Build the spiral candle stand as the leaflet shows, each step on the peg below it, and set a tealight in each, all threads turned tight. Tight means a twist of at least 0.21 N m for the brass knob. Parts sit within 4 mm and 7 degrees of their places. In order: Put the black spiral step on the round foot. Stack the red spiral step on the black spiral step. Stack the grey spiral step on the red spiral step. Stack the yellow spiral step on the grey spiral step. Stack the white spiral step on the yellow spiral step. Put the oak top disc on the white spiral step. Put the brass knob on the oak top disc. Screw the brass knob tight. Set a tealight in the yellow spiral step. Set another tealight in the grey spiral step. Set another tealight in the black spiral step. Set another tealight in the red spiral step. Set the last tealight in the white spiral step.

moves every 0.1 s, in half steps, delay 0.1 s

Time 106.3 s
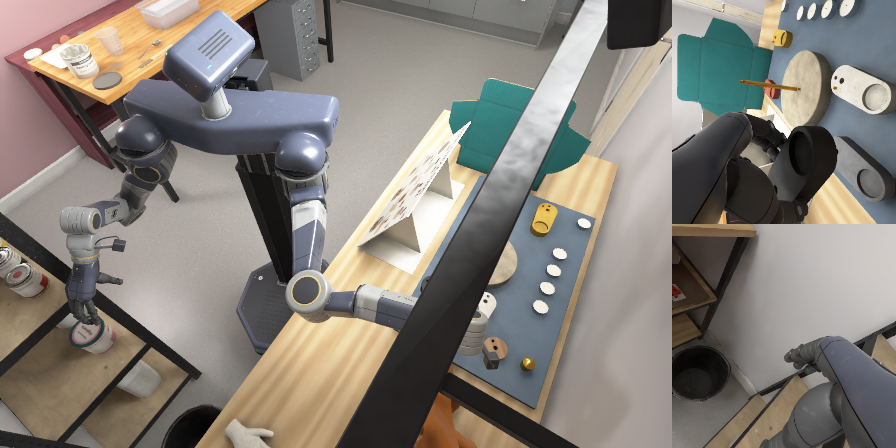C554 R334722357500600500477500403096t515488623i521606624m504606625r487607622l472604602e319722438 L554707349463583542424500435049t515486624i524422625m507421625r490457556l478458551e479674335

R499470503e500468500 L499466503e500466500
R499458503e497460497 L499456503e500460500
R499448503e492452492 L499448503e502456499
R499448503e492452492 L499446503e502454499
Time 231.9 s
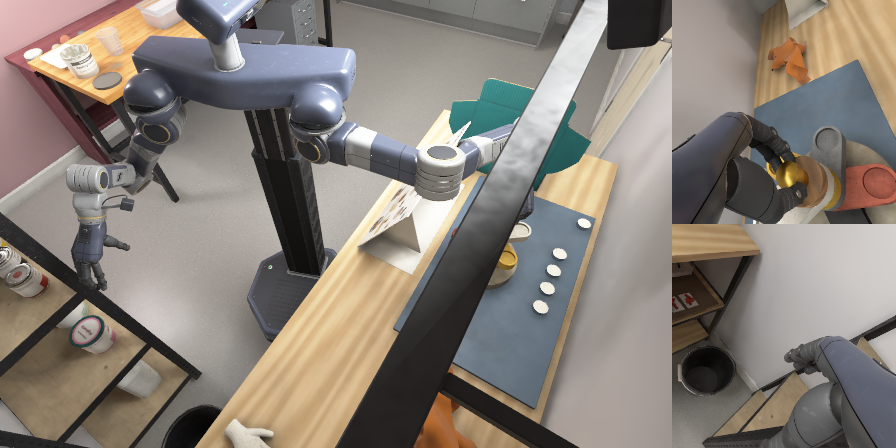C554 R344701372500600500478500403096t515488623i521606624m504606625r487607622l472604602e330701453 L595699396500600500525500597021t521472624i523435625m506438624r490457556l478458551e544635382

Lt500501500i500499500m500499500
L497498503t499502500i500498500m500498500
Lt499503500i499497500m500497500
L499498503t499505500i500495500m500495500r500501501l500500501
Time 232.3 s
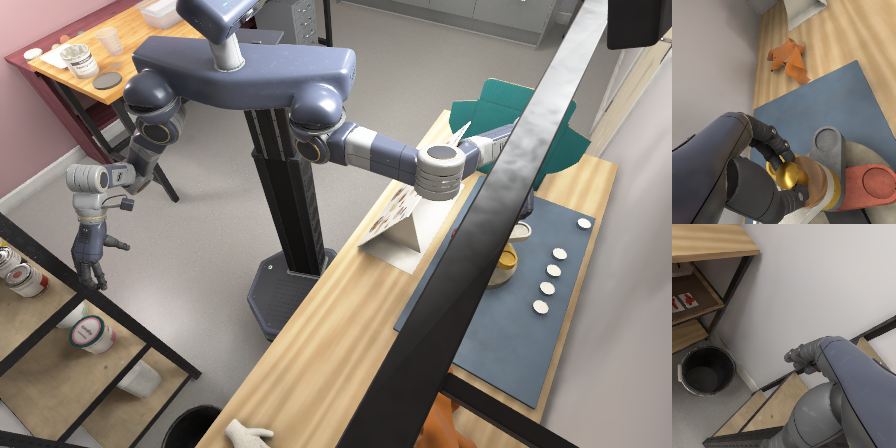C554 R344701372500600500478500403096t515488623i521606624m504606625r487607622l472604602e330701453 L595699396500600500526500597025t522474624i523433625m506436625r490457556l478458551e544635382

Lt496505500i500495500m500492500r500502504l500501503
Lt495503500i501496500l501503504
Lm500497500r500501506l500501504
Lt497500500r500501505l500501502
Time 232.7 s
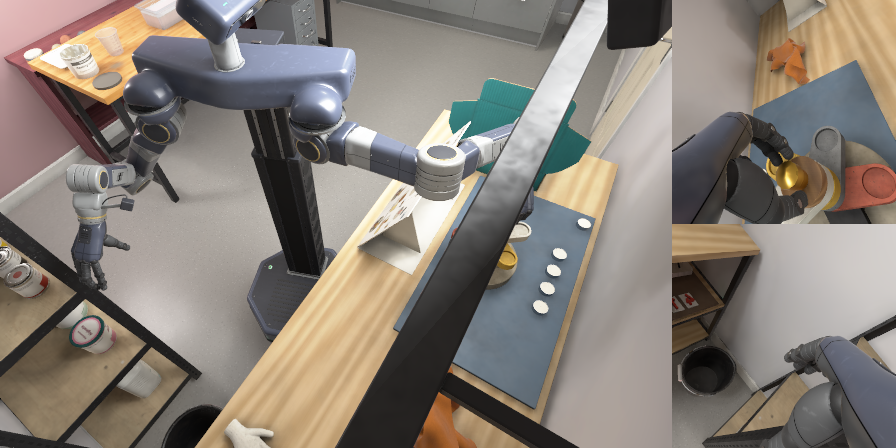C554 R344701372500600500478500403096t515488623i521606624m504606625r487607622l472604602e330701453 L595699396500600500526500597036t518479624i523428625m506428625r490459559l478460553e544635382

Lr500501504l500500502
hold
Lr500500502l501500502
hold
Ll500500502
L499494503t500501500i500499500m500499500l500500502
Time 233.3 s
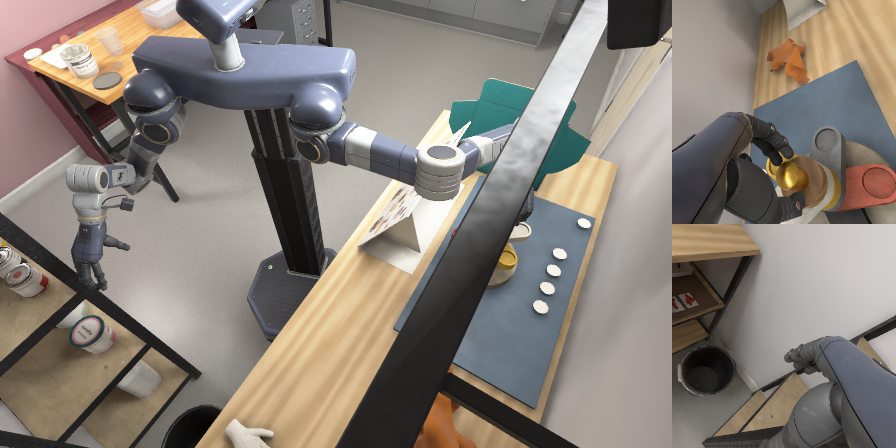C554 R344701372500600500478500403096t515488623i521606624m504606625r487607622l472604602e330701453 L595699396500600500526500597037t515479624i523427625m506427625r490460565l479461557e544635382

L503484501e500478506
L513476499500494500500t500506500i500494500m500494500e501464513
L537478491500478500500e504476516
L566492481500466500500e514498522
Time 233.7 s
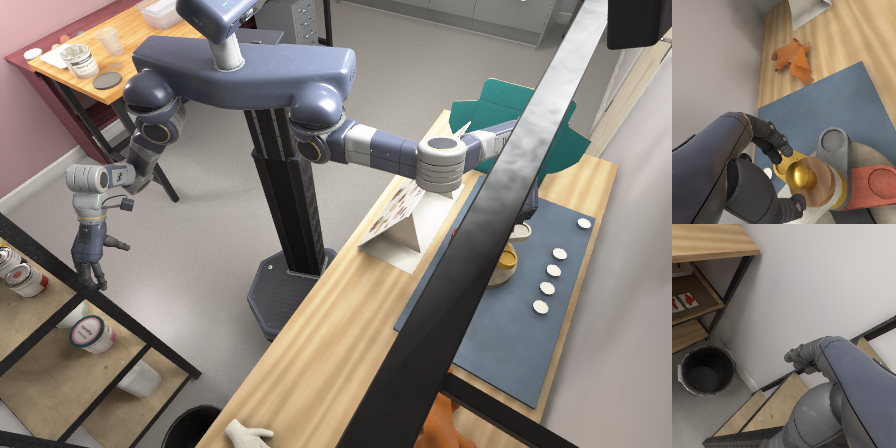C554 R344701372500600500478500403096t515488623i521606624m504606625r487607622l472604602e330701453 L598696395500600500522500598044t515483624i523423625m506424625r490460566l479461559e544631383

L588516472499454498500e519516525
L597534468499446498500e518526523
L596540464499442498500
L589542463499442498500
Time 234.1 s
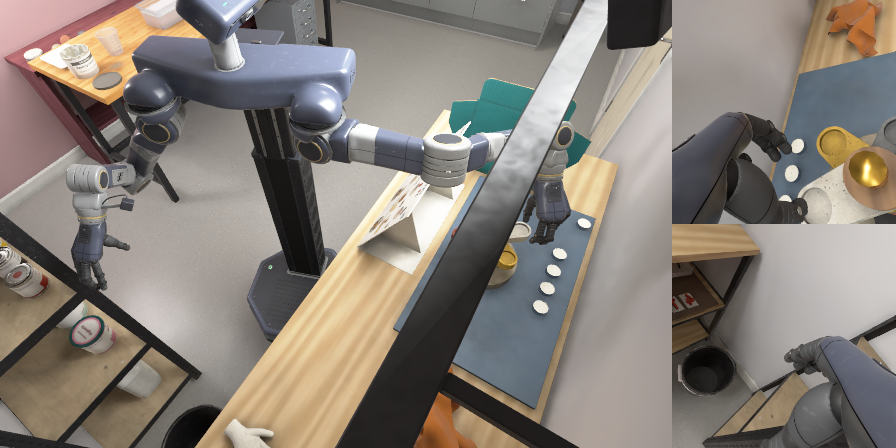C554 R344701372500600500478500403096t515488623i521606624m504606625r487607622l472604602e330701453 L614699390500600500492500600049t515485624i523421625m506421625r490460566l479461559e548634389

L578542463499440498500
L564542460499440498500
L547542457498440496500e485524469
L533544454498440496500
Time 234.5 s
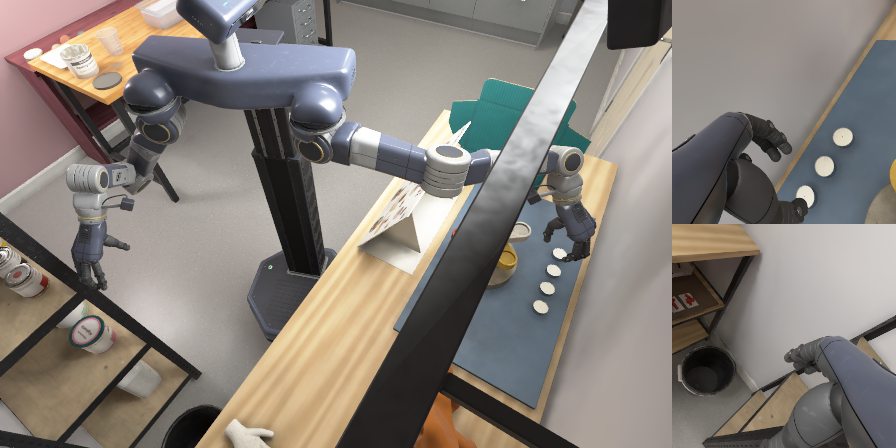C554 R344701372500600500478500403096t515488623i521606624m504606625r487607622l472604602e330701453 L633710379499600500445499583049t515485624i523421625m506421625r490460566l479461559e549642389

L514544451501440497500
L498544449502440499500
L481542445499440498500
L469542446501442497500e431532429
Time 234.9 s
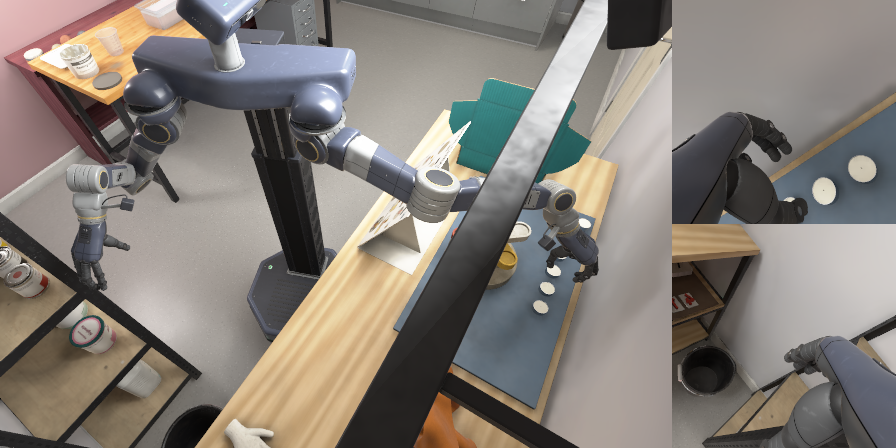C554 R344701372500600500478500403096t515488623i521606624m504606625r487607622l472604602e330701453 L635720368499600499414500550049t515485624i523421625m506421625r490460566l479461559e542648378

L461544447502444499500e432538440
L462544455500452500500
L473534472499470498500
L486522488499486498500
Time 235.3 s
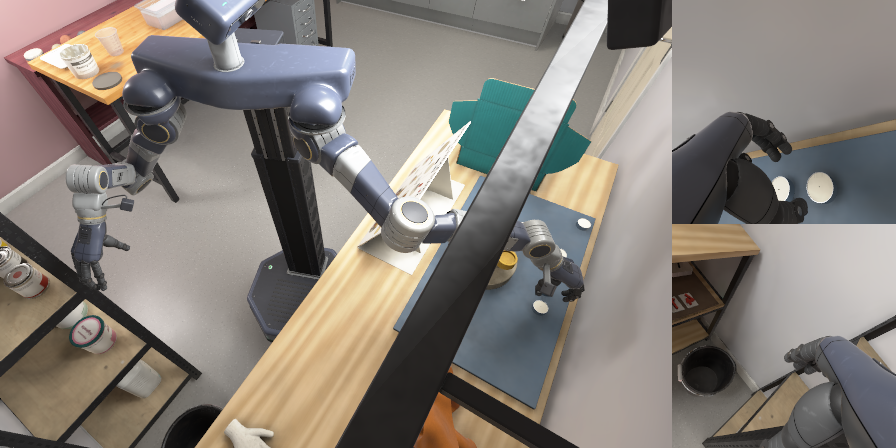C554 R344702372500600500478500403096t515488623i521606624m504606625r487607622l472604602e330701453 L628729357500600500401500515049t515485624i523421625m506421625r490460566l479461559e529657366

L495510498
L496502502
hold
hold
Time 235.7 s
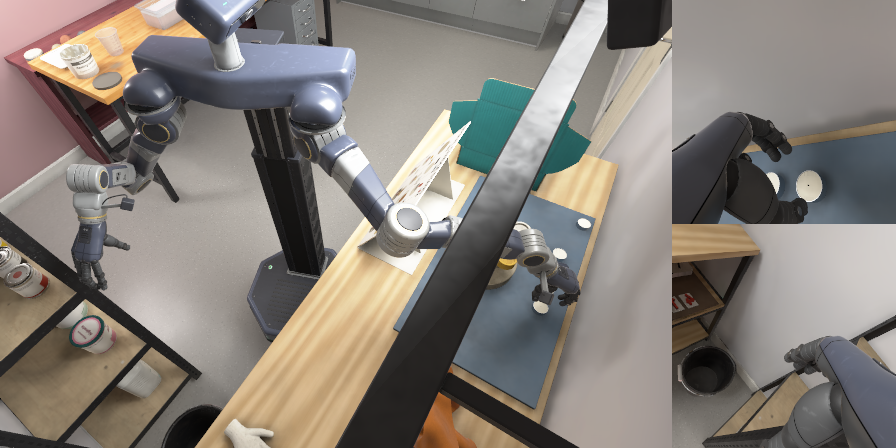C554 R344701372500600500478500403096t515488623i521606624m504606625r487607622l472604602e330701453 L627732356501600499401501511049t515485624i523421625m506421625r490460566l479461559e526660365

hold
L499508503501500502500
L499518503
L500528504
L499534503500498500500
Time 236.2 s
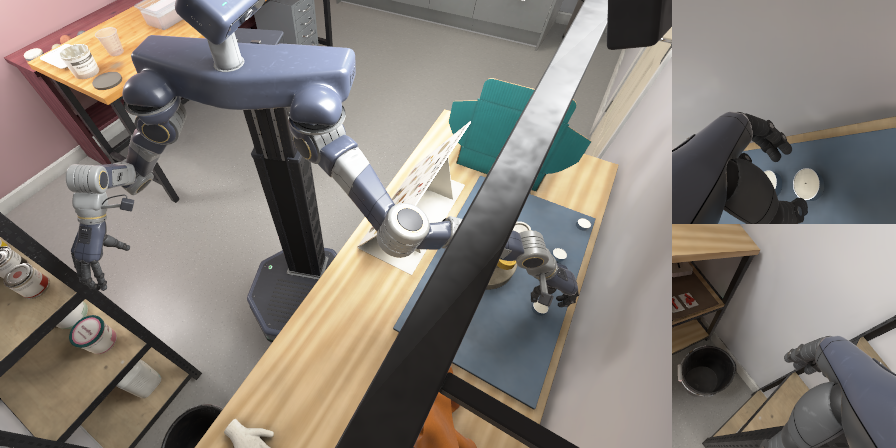C554 R344701372500600500478500403096t515488623i521606624m504606625r487607622l472604602e330701453 L627733356500600500401500511049t515485624i523421625m506421625r490460566l479461559e526661365

L499534503
L499530503
L499522503
L499512503
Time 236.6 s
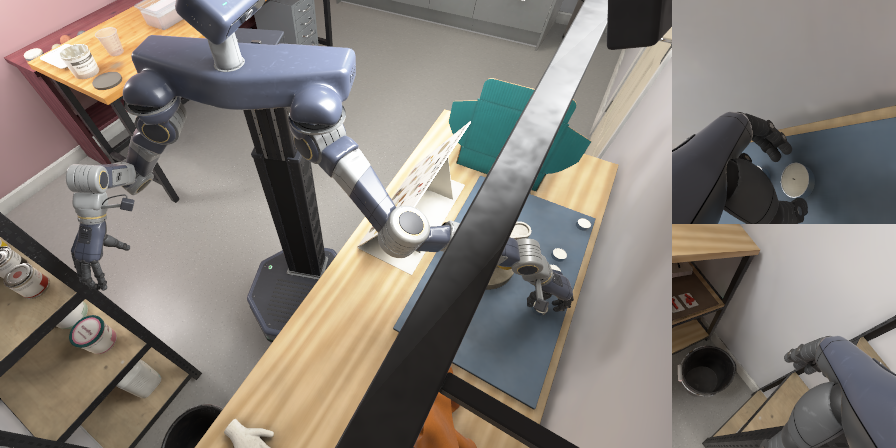C554 R344701372500600500478500403096t515488623i521606624m504606625r487607622l472604602e330701453 L627742356500600500401500510049t515485624i523421625m506421625r490460566l479461559e527666368

hold
hold
Lt500495500i500504500m500503500
Lt500494500i500505500m500504500
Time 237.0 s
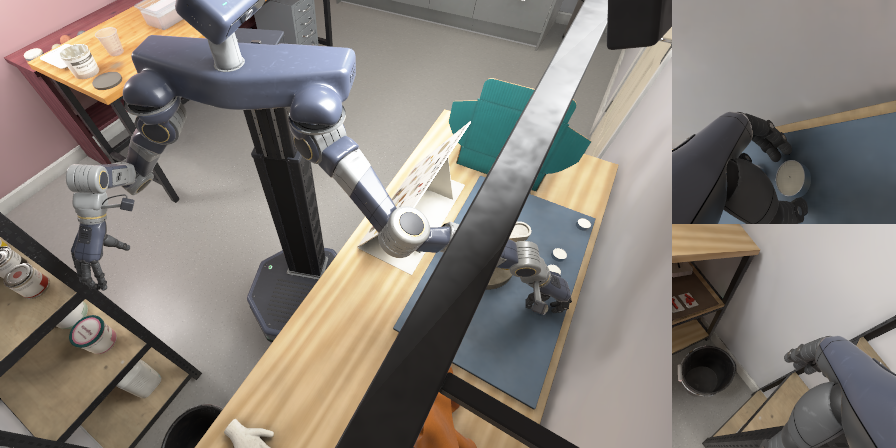C554 R344701372500600500478500403096t515488623i521606624m504606625r487607622l472604602e330701453 L627743356500600500401500510049t515485624i523421625m506421625r490460566l479461559e528668369

L499500503i500505500m500504500
Lt500496500i500505500m500504500
Lt500496500i500505500m500504500
Li500505500m500504500
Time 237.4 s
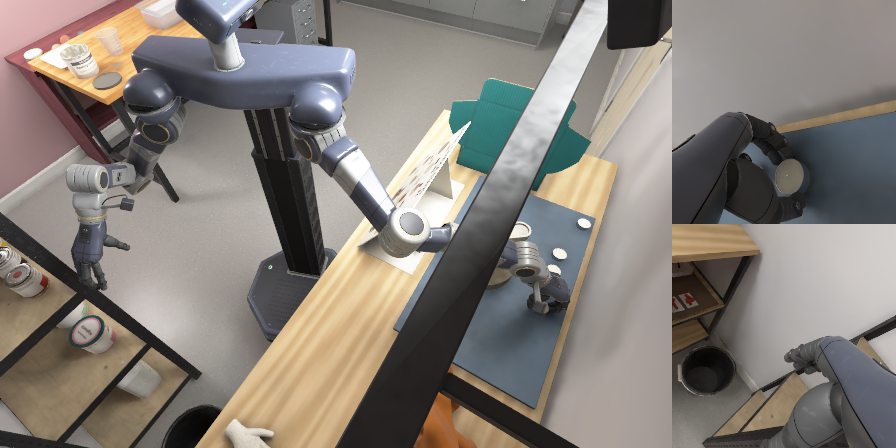C554 R344701372500600500478500403096t515488623i521606624m504606625r487607622l472604602e330701453 L627744356500600500401500510037t515479624i523428625m506427625r490460566l479461559e528668369

Lt499500500i500502500m500504500
Lt500501500i500500499m500504501
Lt500499500i500501500m500499501
Lt501494499i500503499m500500499
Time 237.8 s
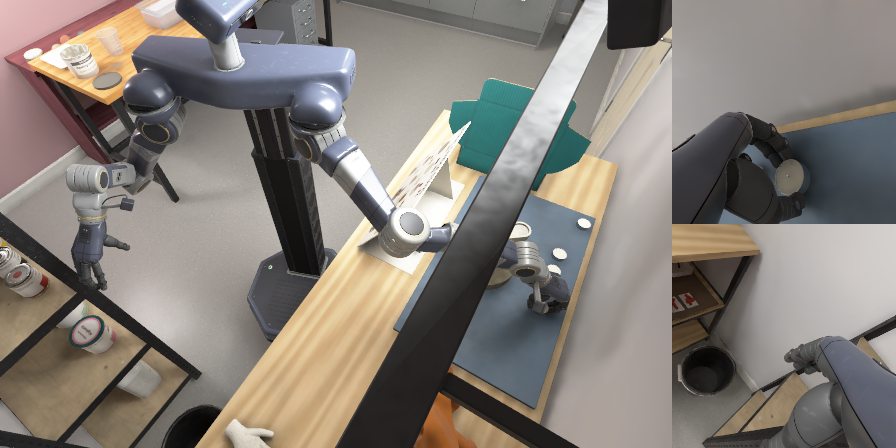C554 R344701372500600500478500403096t515488623i521606624m504606625r487607622l472604602e330701453 L627744356500600500401500510034t515480625i524430625m506431626r490460566l479461559e528668369

Lt501490498i500505499m500502498r500500497l500500497
Lt501492499l501500497
Lt500494499m500502500r500500497
Lr500500497l501499498
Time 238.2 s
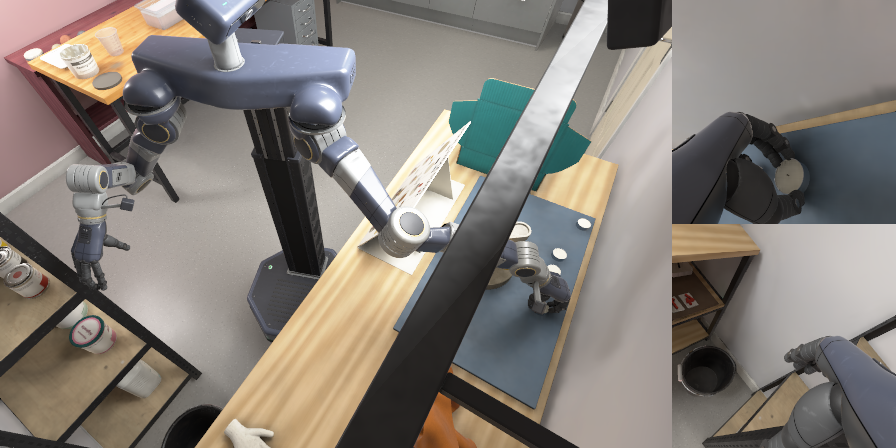C554 R344701372500600500478500403096t515488623i521606624m504606625r487607622l472604602e330701453 L627744356500600500401500510032t515477624i524430625m506430625r491460563l479461557e528668369

Ll500500498
Lr499499497l500500498
hold
L498494501
L498482501t501494499r500499499l500499499e499484492
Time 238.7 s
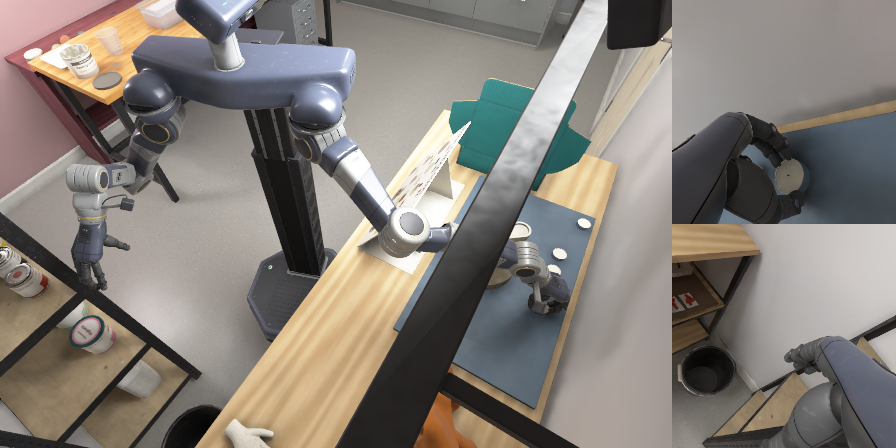C554 R344701372500600500478500403096t515488623i521606624m504606625r487607622l472604602e330701453 L627744356500600500401500510032t515477624i524430625m506430625r490459560l479460554e528668369

L497466503
L492440508502498499500
L488418512
L479400517504496500500e471442467
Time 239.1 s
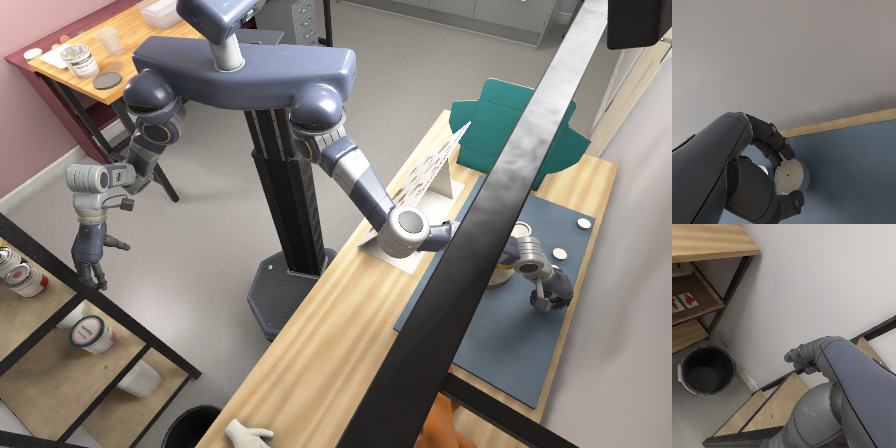C554 R344701372500600500477500403096t515488623i521606624m504606625r487607622l472604602e330701453 L626739356500600500401500510032t515477624i524430625m506430625r490458559l478459553e526663365

L472392527507492501500t502493499m500503499r500499499e465440467
L464394532508488503500t502492499i499505499l500499499e459442469
L456402540508486503500r500499498
L442426552510482504500l500499498
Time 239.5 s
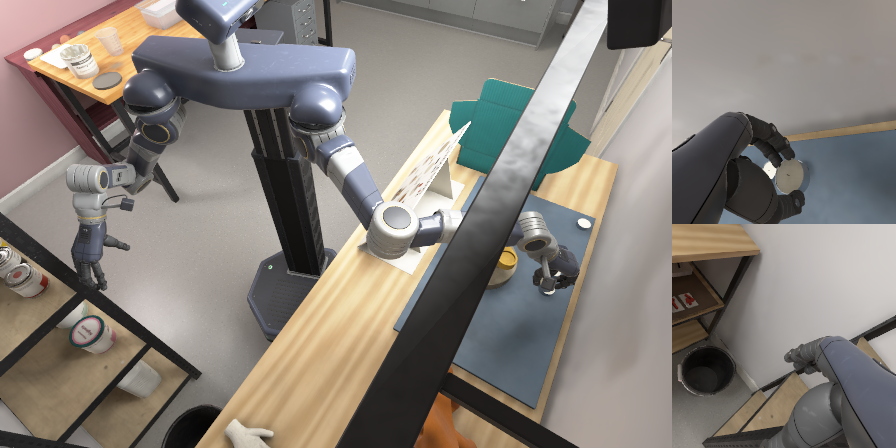C554 R344702372500600500478500403096t515488623i521606624m504606625r487607622l472604602e330701453 L621714362500600505400499504032t516477624i524430625m506430625r490458558l478459553e518650358

L430454562515480505500t500492498
L430486562515480505500i499506499e450502480
L441508555512482504500e457512485
L463520537508488503500e473516492
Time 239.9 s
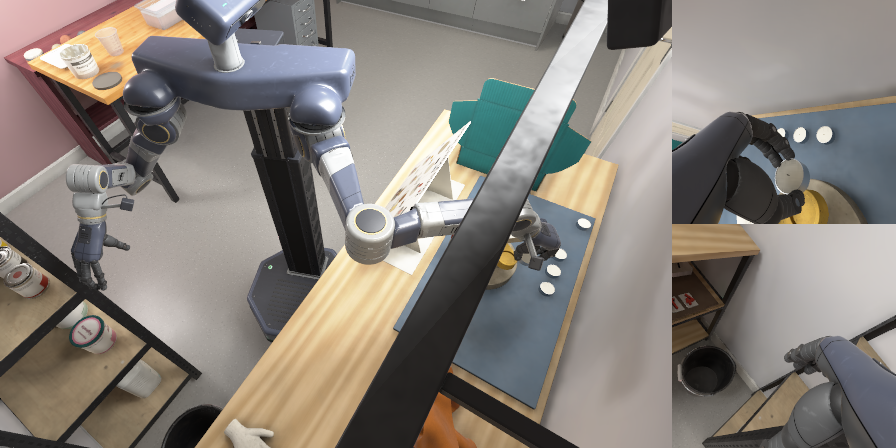C554 R344701372500600500478500403096t515488623i521606624m504606625r487607622l472604602e330701453 L607704374496599513401497490032t515477624i524430625m506430625r490457557l478458551e507646353

L485522517
L498514505503498501500
hold
L499498503
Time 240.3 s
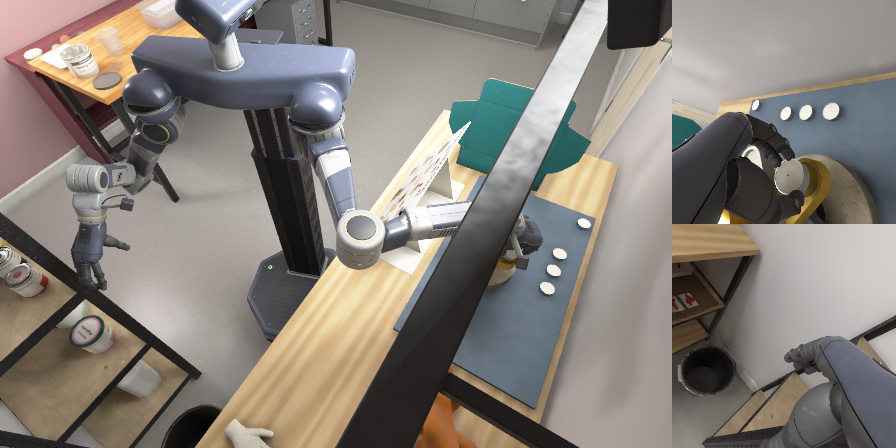C554 R344701372500600500478500403096t515488623i521606624m504606625r487607622l472604602e331701453 L602708378494598517401497484032t515477624i524431625m506430625r490457557l478458551e503649352

hold
L499500503
L497508503
L496516506499502498500
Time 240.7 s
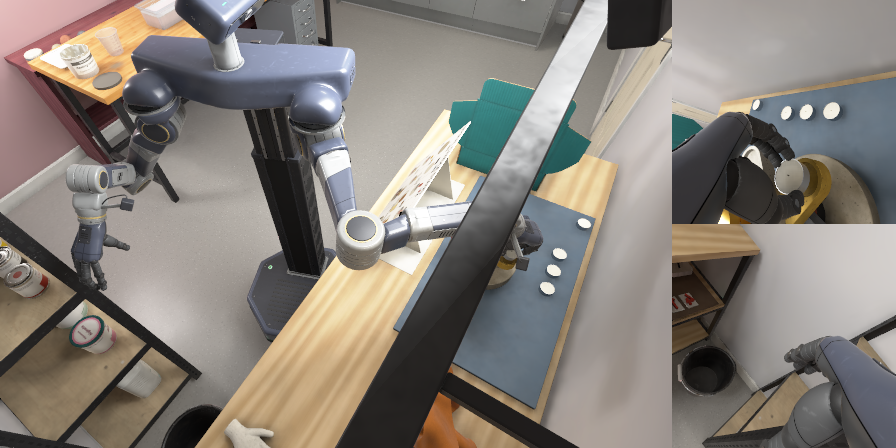C554 R344701372500600500478500403096t515488623i521606624m504606625r487607622l472604602e330701453 L602708378494598517401497484032t515477624i524431625m506430625r490457557l478458551e503649352

L498516505
L499510503499500498500
L500504500
L499502498
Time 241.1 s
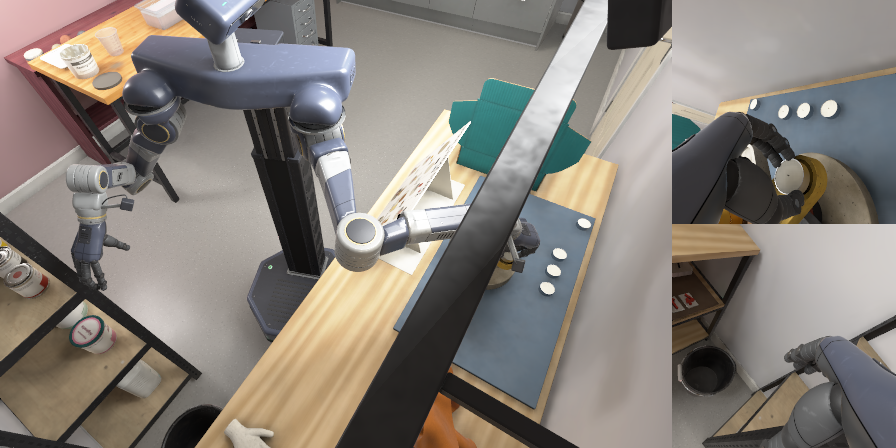C554 R344701372500600500478500403096t515488623i521606624m504606625r487607622l472604602e330701453 L601711379495598517401498485032t515477624i524431625m506430625r490457557l478458551e503651352

L500500500496500500500
L499500503490500498500
L499502507484500494500
L497504508479500491500e499474498
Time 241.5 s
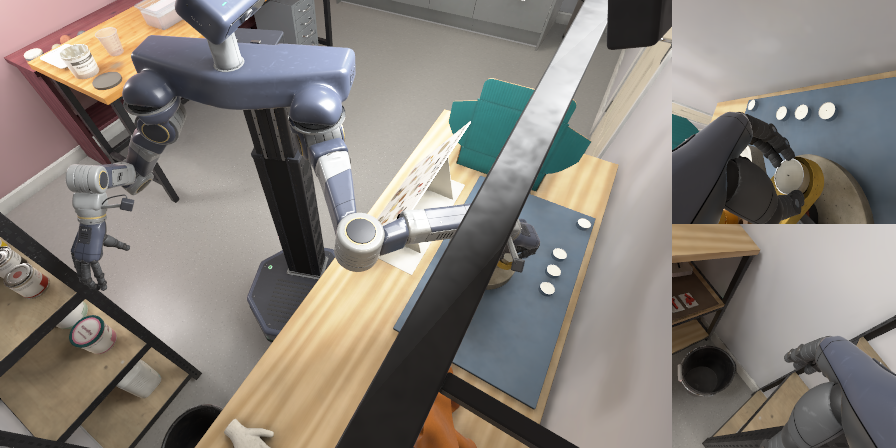C554 R344701372500600500478500403096t515488623i521606624m504606625r487607622l472604602e330701453 L602711378496599513401498485032t515477624i524431625m506430625r490457557l478458551e503651352

L497502508482500492500
L497502508488500496500
L498500505495500498500
hold
